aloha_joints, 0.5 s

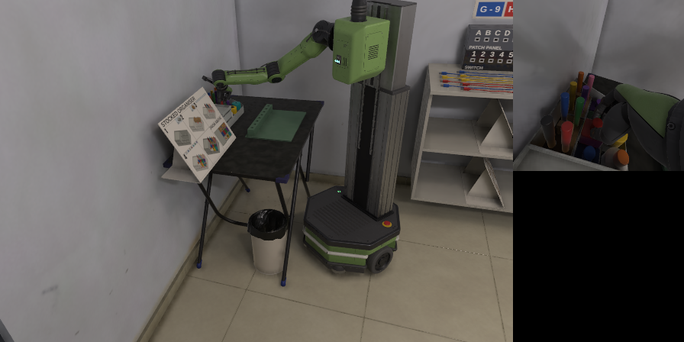R joints 24 45 65 -106 128, 408 -632 798, 15 -26 -95, -85 -53 1, 14, tips 15 32 124, 24 60 125, 6 61 125, -10 43 56. Torso joints 639. Base. Camera 1284 1243 1628, -42 -74 -53, -85 53 -6
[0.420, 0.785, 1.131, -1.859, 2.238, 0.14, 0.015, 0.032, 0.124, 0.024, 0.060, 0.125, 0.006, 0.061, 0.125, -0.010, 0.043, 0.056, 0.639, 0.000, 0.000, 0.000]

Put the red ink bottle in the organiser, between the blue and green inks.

[0.416, 0.781, 1.123, -1.844, 2.245, 0.00, 0.018, 0.053, 0.117, 0.022, 0.051, 0.122, 0.006, 0.050, 0.121, -0.010, 0.042, 0.056, 0.639, 0.000, 0.000, 0.000]
